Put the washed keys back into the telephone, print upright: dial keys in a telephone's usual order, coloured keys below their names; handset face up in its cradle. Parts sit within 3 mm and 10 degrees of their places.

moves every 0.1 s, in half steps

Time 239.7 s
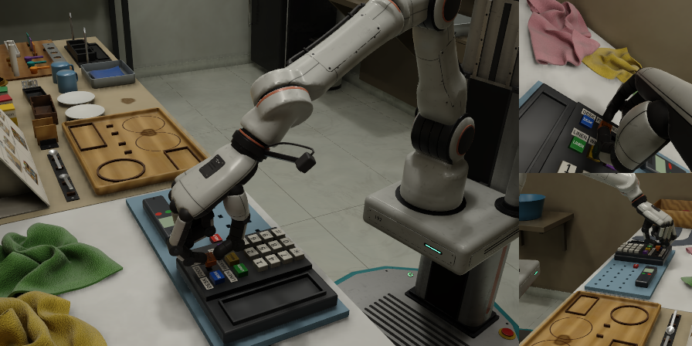C528 R484645448500600500410500457003t525549655i526582657m509564589r486561579l469560572e584555536

hold
hold
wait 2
R501498504
hold
R501498504
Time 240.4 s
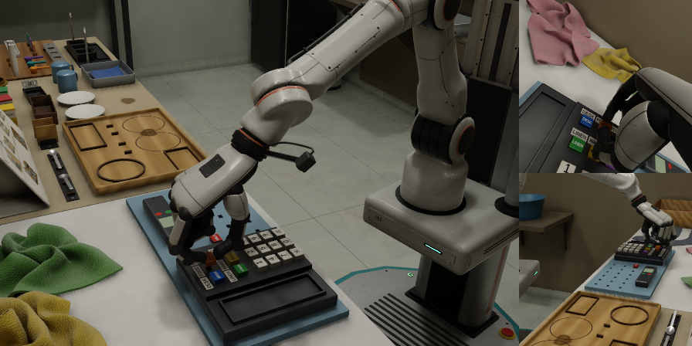C528 R484645448499600500410499457003t525549655i526582657m509564589r486561579l469560572e584555537

hold
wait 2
R500500500
R502504498500496500500
R502506498500494500500
R502506502
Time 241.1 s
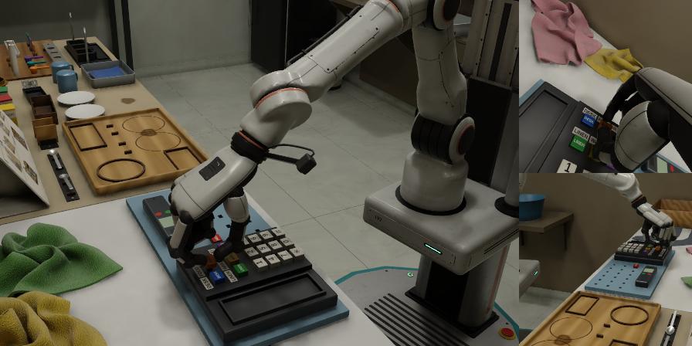C528 R484647448500600500411500455003t525549655i526582657m509564589r486561579l469560572e584555537

R500506502
R500508502
R501510504
R501508504
hold
